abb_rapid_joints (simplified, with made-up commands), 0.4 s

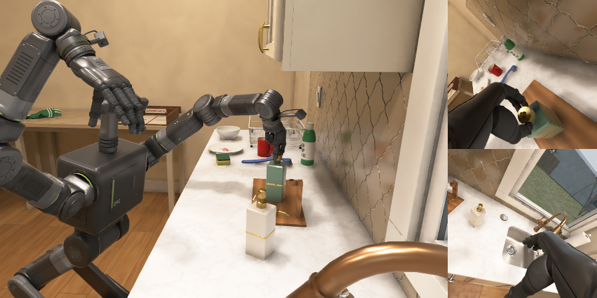R joints 168 50 -93 74 -76 115 -153, 374 -341 398, 0 0 -100, 100 0 0, 96, tips 15 -12 123, 21 106 124, 4 106 125, -13 107 122, -28 104 102. L joints 139 12 -123 50 98 -114 106, 602 238 186, -3 -1 -100, -5 -100 1, 26, tips 16 -25 124, 24 -67 125, 6 -66 125, -10 -43 56, -22 -42 51. Torso joints 172. Base. Camera 812 -887 546, -33 90 -29, 94 35 0
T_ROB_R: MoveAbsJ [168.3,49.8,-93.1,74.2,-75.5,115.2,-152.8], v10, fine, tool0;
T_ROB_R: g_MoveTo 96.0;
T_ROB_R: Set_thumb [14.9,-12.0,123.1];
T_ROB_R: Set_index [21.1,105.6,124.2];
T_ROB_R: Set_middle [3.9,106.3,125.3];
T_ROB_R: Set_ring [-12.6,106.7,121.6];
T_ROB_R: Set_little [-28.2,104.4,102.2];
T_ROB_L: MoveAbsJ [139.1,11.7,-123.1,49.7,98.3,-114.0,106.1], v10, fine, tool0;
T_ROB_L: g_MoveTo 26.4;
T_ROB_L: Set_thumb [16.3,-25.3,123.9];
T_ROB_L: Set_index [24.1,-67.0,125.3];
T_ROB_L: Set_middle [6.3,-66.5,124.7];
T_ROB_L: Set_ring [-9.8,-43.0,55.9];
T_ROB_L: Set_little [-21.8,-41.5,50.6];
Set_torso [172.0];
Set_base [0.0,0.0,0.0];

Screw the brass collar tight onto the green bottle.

T_ROB_R: MoveAbsJ [168.4,49.8,-93.1,74.2,-75.5,115.2,-152.9], v10, fine, tool0;
T_ROB_L: MoveAbsJ [138.4,12.4,-122.5,50.1,98.7,-113.8,106.5], v20, fine, tool0;
T_ROB_L: g_MoveTo 11.5;
T_ROB_L: Set_thumb [18.3,-42.0,119.1];
T_ROB_L: Set_index [22.7,-58.6,123.2];
T_ROB_L: Set_middle [6.1,-60.3,122.1];
T_ROB_L: Set_ring [-9.9,-42.4,56.2];
T_ROB_L: Set_little [-21.5,-41.6,50.6];
Set_base [0.0,0.1,0.0];
